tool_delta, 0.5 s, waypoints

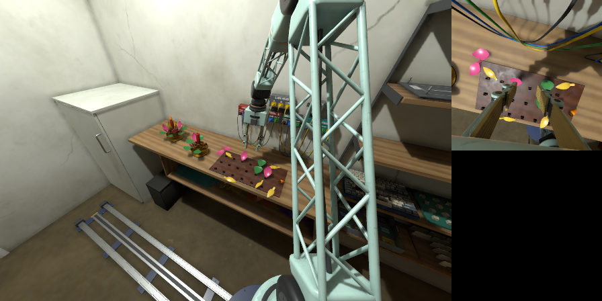R 164 546 779, -3 100 -3, 92 2 -39, 58. Base. Head -20 37. Camera 682, 0 60 80, 100 0 0

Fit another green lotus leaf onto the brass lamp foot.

R501579553499499511500 B500500500
